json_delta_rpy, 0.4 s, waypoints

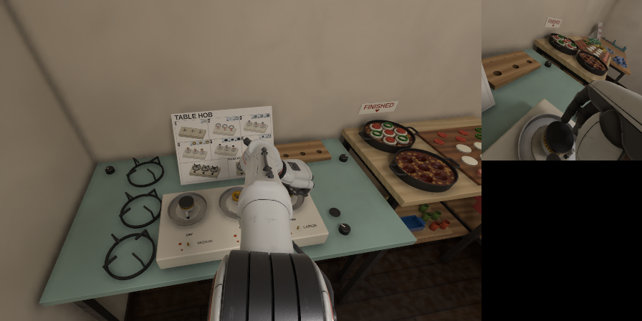R 526 -242 121, 16 -4 -99, 16 -98 6, 39, tips 21 25 168, 22 109 171, 9 62 103, -14 56 89, -31 56 81. Base. Camera 11 35 762, 73 -15 -67, -20 -98 0

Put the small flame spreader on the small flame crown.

{"arm": {"position": {"x": -0.3, "y": 0.3, "z": 7.9}, "grip": 0.30, "thumb": {"thumb_x": 0.6, "thumb_y": -1.5, "thumb_z": 1.1}, "index": {"index_x": -0.3, "index_y": -0.4, "index_z": 0.0}, "middle": {"middle_x": 0.0, "middle_y": -0.3, "middle_z": 2.5}, "ring": {"ring_x": 0.0, "ring_y": 0.2, "ring_z": 4.1}, "little": {"little_x": 0.6, "little_y": -0.3, "little_z": 2.9}}, "base": {"forward": 0.0, "left": -0.3, "turn_left": 0.0}}
